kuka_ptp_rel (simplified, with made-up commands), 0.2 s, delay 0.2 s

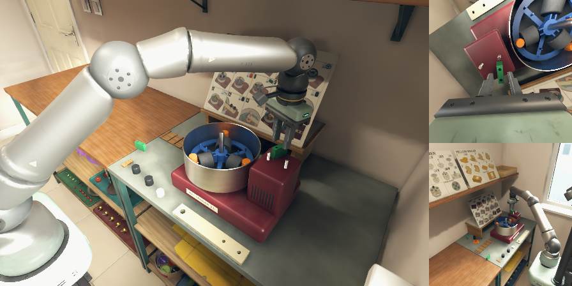R joints 30 45 -5 52 4 82 -13, 595 -354 1095, 0 0 -100, 36 93 0, 31. Torso joints 537. Base. Camera 64 -556 1494, 62 50 -60, 63 -78 0

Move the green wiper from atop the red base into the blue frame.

PTP_REL {A1 -0.01, A2 0.29, A3 0.01, A4 0.93, A5 0.02, A6 -1.20, A7 -0.04}
